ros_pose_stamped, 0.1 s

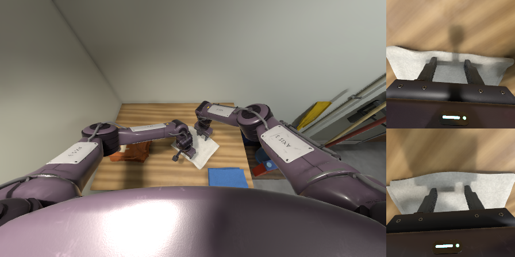R 540 -61 463, -2 2 -100, -63 -78 0, 56. L 415 39 462, 3 -2 -100, 63 78 0, 56. Base. Head 0 58. Camera 126 1 1236, 53 0 -85, 0 -100 0
right_pose: {position: {x: 0.5405, y: -0.0607, z: 0.4629}, orientation: {x: -0.942, y: 0.334, z: 0.015, w: 0.005}}
right_gripper: {position: 0.0557}
left_pose: {position: {x: 0.4154, y: 0.0395, z: 0.4624}, orientation: {x: 0.334, y: 0.942, z: -0.005, w: 0.018}}
left_gripper: {position: 0.0558}
base: {forward: 0.0000, left: 0.0000, turn_left: 0.000}
head: {pan: 0.000, tilt: 1.012}

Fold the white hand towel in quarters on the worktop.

right_pose: {position: {x: 0.5402, y: -0.0610, z: 0.4559}, orientation: {x: -0.943, y: 0.333, z: 0.014, w: 0.005}}
left_pose: {position: {x: 0.4150, y: 0.0395, z: 0.4557}, orientation: {x: 0.330, y: 0.944, z: -0.005, w: 0.018}}
base: {forward: 0.0000, left: -0.0001, turn_left: 0.000}
